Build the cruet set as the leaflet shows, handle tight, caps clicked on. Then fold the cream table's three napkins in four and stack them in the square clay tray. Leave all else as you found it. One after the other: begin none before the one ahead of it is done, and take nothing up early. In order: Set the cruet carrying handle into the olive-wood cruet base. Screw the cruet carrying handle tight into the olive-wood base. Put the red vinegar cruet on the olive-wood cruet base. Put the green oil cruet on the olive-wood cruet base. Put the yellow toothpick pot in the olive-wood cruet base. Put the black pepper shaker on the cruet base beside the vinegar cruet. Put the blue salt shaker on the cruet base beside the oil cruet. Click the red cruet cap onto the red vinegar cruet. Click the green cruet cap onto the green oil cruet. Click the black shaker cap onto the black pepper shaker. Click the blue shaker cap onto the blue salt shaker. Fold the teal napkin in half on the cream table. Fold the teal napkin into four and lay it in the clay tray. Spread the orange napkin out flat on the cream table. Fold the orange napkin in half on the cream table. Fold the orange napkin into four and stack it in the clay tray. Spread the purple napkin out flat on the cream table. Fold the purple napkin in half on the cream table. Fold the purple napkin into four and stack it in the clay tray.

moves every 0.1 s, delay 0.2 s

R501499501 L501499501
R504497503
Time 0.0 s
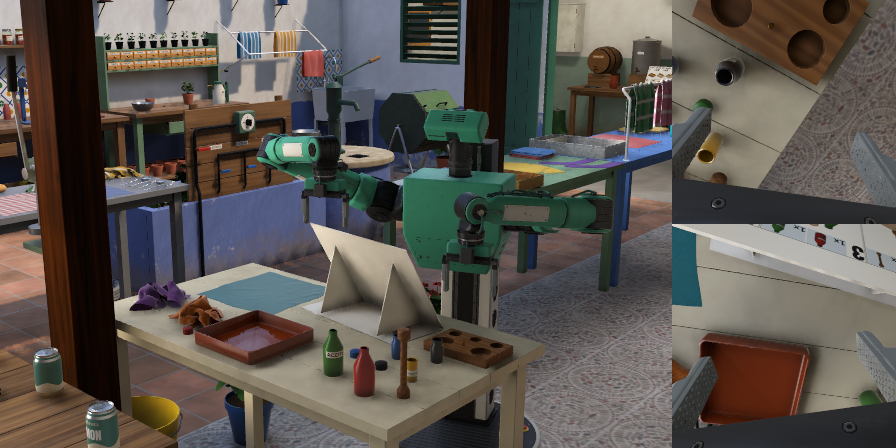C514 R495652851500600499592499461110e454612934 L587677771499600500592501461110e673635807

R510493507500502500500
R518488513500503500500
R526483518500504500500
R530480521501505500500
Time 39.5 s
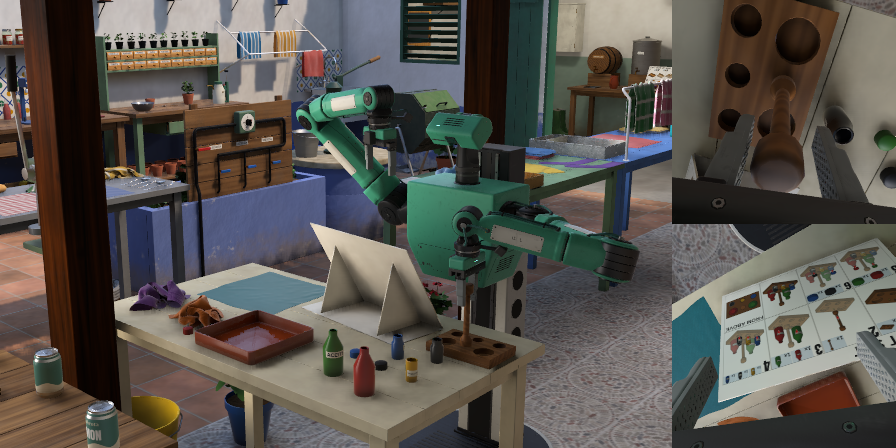C514 R535619879503600502551500414110e486585954 L588689788501600500439501421047e674653761

L500499501499445500500
L500499501499447500500
L500499501500456500500
L501499501500466500500e500495501
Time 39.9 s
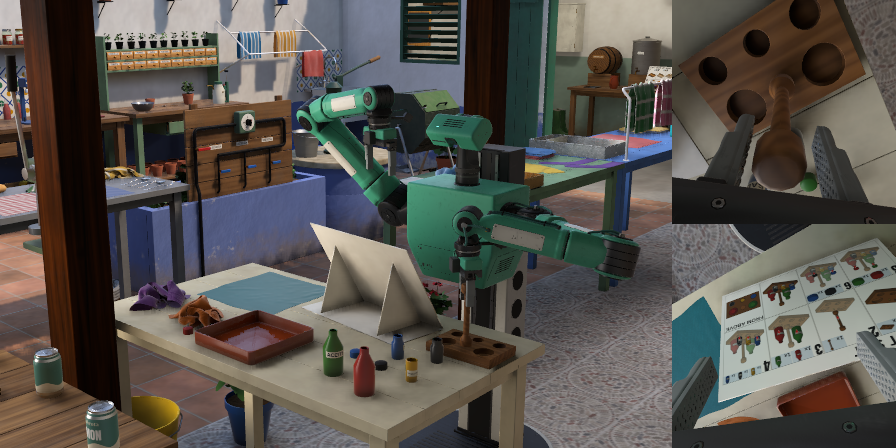C514 R535619879503600502551500414110e486585954 L588689787500600500524500403047e675652761

L501499501500477499500
L501499501500485500500
L500500501500493500500
hold
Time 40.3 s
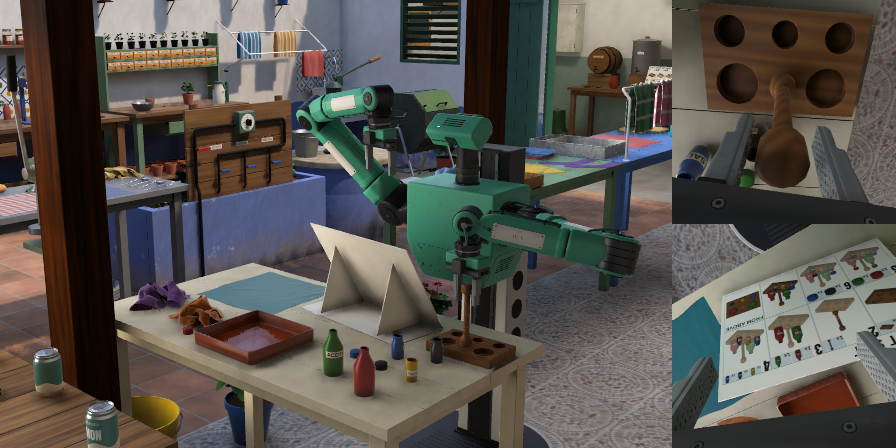C514 R535619878503600502551500414110e486585954 L588689787501600500569500428047e675650762

hold
hold
L501499502500500500460
L501499503500500500460
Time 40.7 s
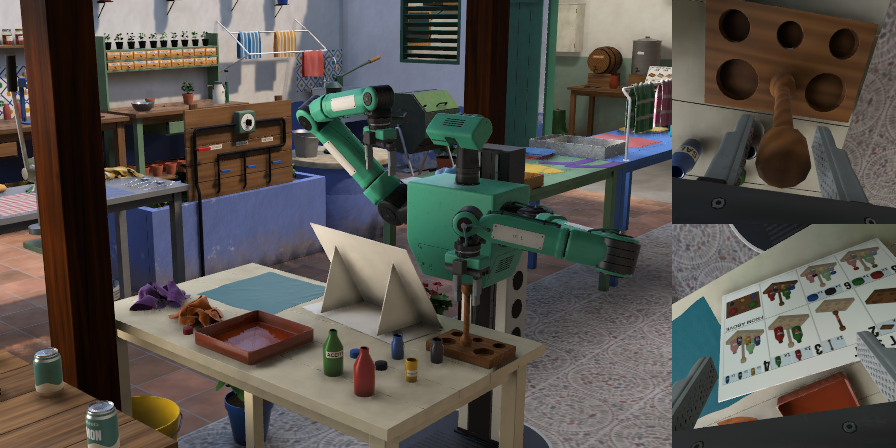C514 R535620878503600502551500414110e486585954 L588689787501600501574500432047e675650762

L500499503500500500460
L500499502500500500490
L500499501500500500490
L501499501500500501490
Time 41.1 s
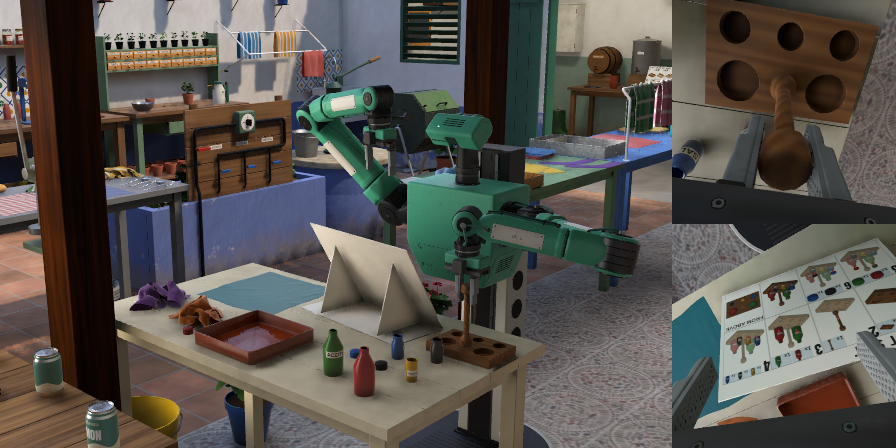C514 R535620878503600502551500414110e486585954 L588689788501600501574500432031e675650761

hold
hold
L500499501500500500500
hold
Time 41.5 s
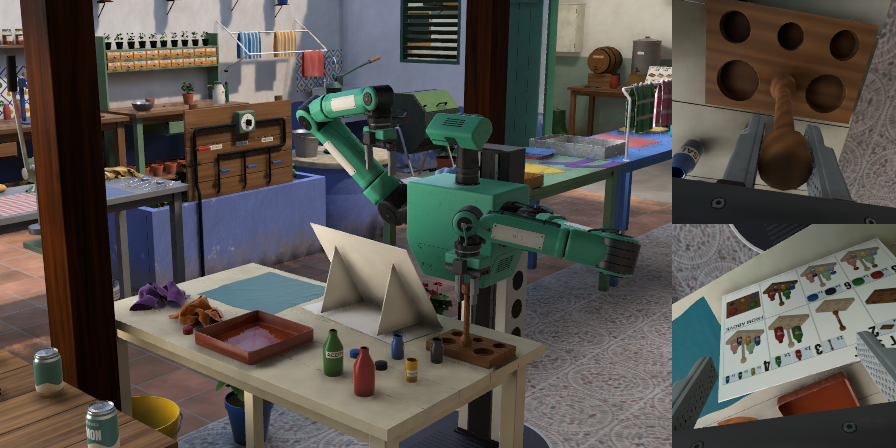C514 R535620879503600502551500414110e486585954 L588689788501600500574500432031e675650762

hold
L501500501
L501503501
L501505501
L501506501
L501506501500502500500
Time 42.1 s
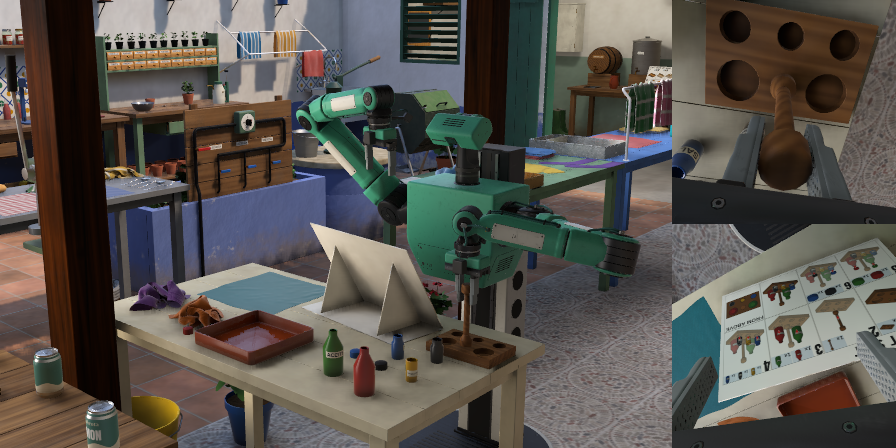C514 R535619879503600502551500414110e486585954 L588689788501600500574500432031e675650762

L501506501500505500500
L501505501500510500500
L501505501501517500500
L501505501501521500500
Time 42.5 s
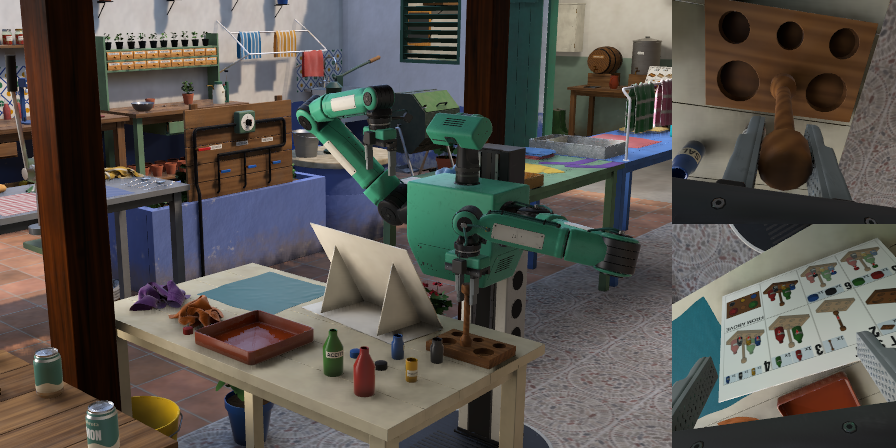C514 R535620879503600502551500414110e486585954 L588689788500600500571500430031e675650762

L501505501500522500500
L501505501500522500500
L501505501500522500500
L501505500501522500500
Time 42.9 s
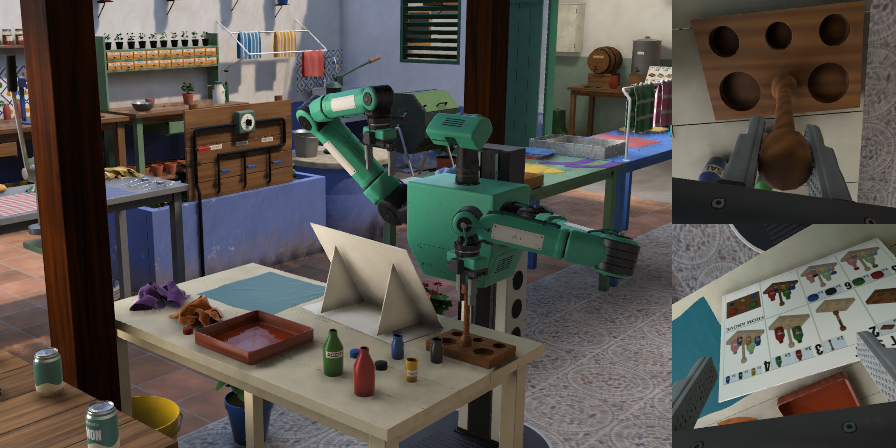C514 R535620879503600502551500414110e486585954 L588690788500600500551500414031e675651761

L501505500501522500500
L501505500500522500500
L501505500500522500500
L501505500500522500500
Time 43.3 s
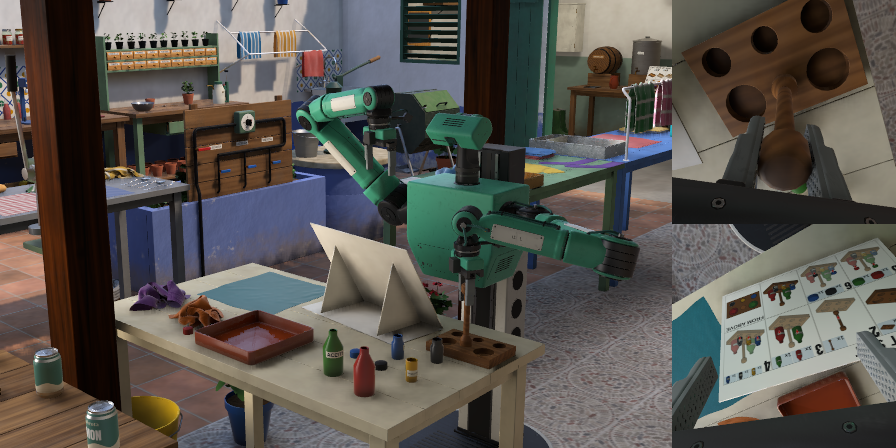C514 R535620879503600502551500414110e486585954 L588690788500600501522500402031e675652761

L502505500500522500500
L502505499501522500500
L501505499501522500500
L501505499500522500500
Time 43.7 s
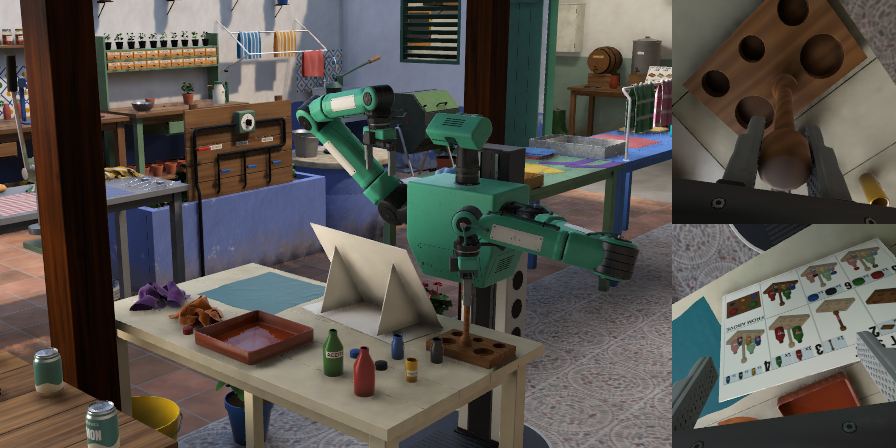C514 R535620879503600502551500414110e486585954 L588690788500600500491500400031e674653761

L501505499500523500500
L501505499500523500500
L501505498501522500500
L501505498501522500500
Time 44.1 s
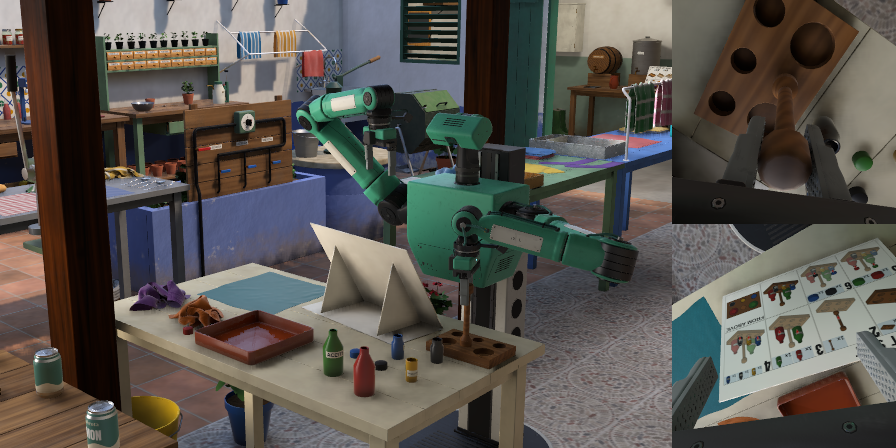C514 R535619879503600502551500414110e486585954 L588690789501600500460500408031e674654761

L501506498500522500500
L502506498500522500500
L501505498501522500500
L501505498501522500500
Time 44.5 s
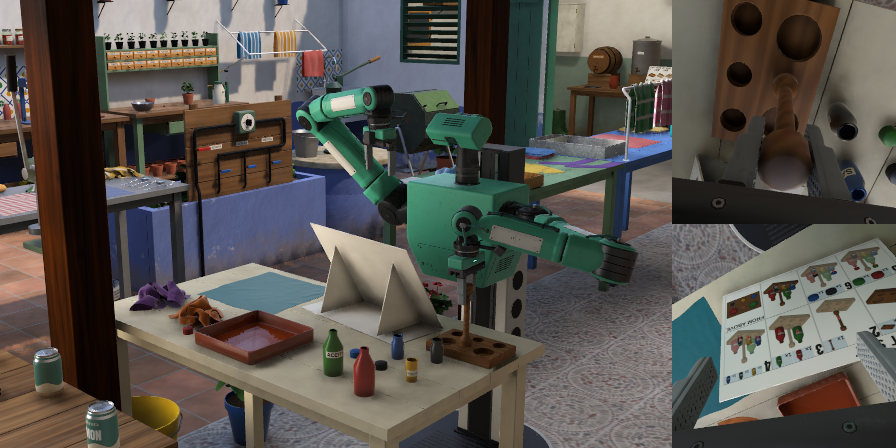C514 R535620879503600502551500414110e486585954 L588690789501600500433501425031e674655761

L501505498501522500500
L501506499500522501500
L501506499500522501500
L501505499500522500500
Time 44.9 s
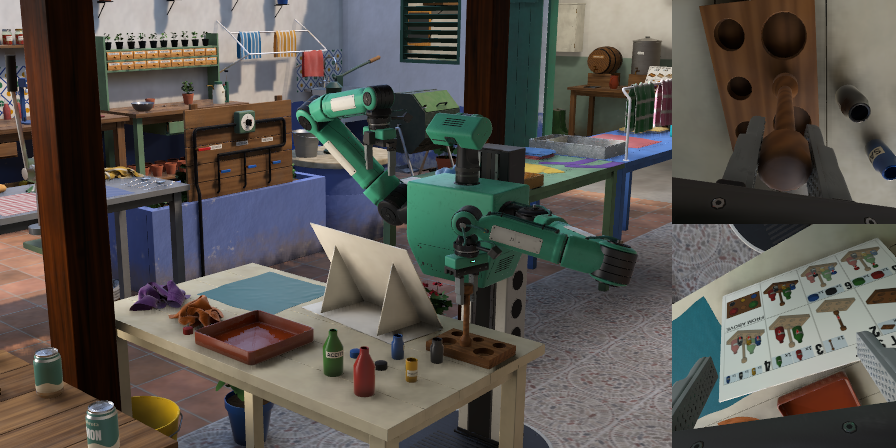C514 R535620879503600502551500414110e486585954 L588690788501600501414501449031e673656761

L501505498501522500500
L501505498501522500500
L501505499500522500500
L501505499500522500500
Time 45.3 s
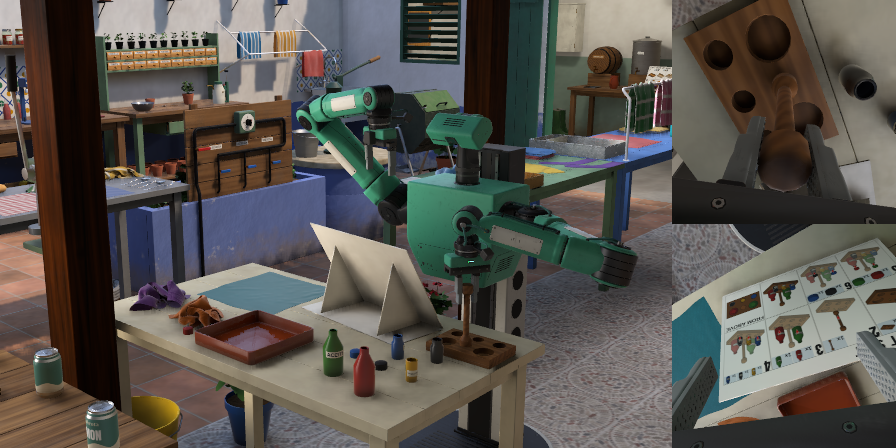C514 R535620879503600502551500414110e486585954 L588690788500600500402500478031e674657761

L501505499500522500500
L500505499501522500500
L500506499501522500500
L500506499500522500500
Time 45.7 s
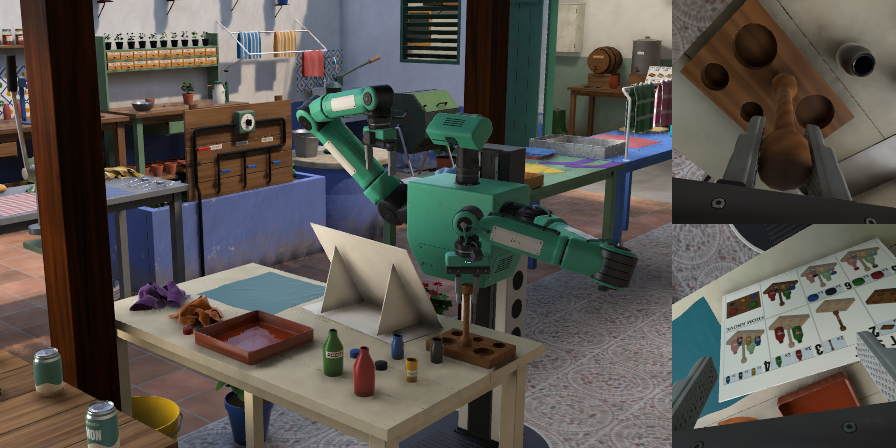C514 R535619879503600502551500414110e486585954 L588690788500600500400500510031e673658761

L500505499500522500500
L500505499501522499500
L500505499501522499500
L500505500500522500500
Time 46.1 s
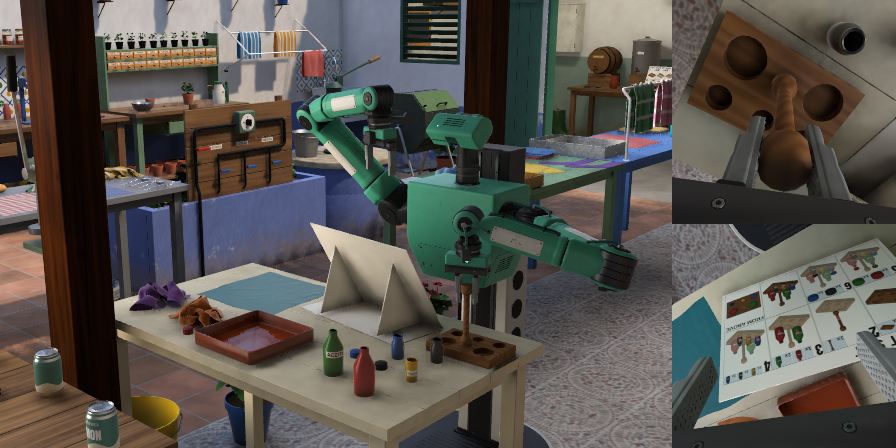C514 R535619879503600502551500414110e486585954 L588690788500600500408500540031e673659761

L500506500500523500500
L500505500500523500500
L499505500500522499500
L499505500500522500500
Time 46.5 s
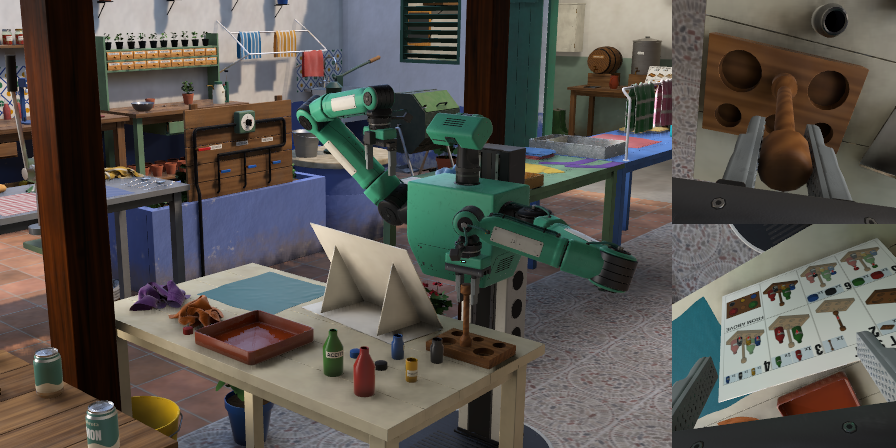C514 R536619879503600502551500414110e486585954 L588690788500600500425500566031e673660761

L499505500501522500500
L499505500501522500500
L499505500500522500500
L499505501500522500500
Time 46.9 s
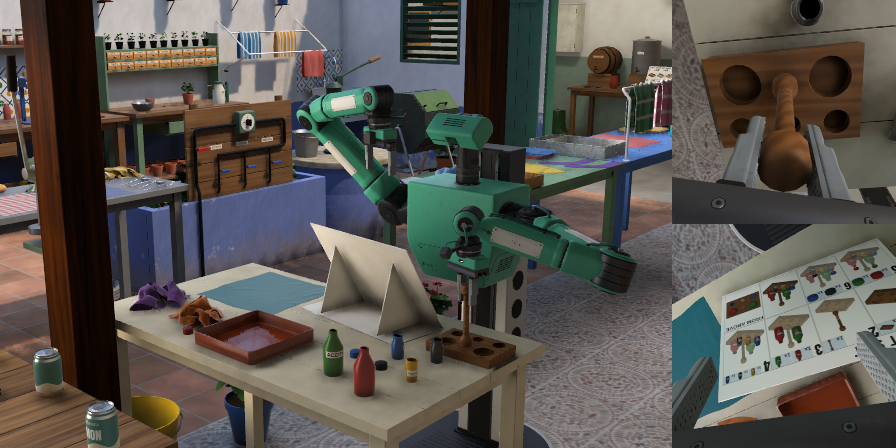C514 R536619879503600502551500414110e486585954 L588690788500600500449500586031e673660761

L499505501500522500500
L498505501501522499500
L498505501501522499500
L498505501500518500500
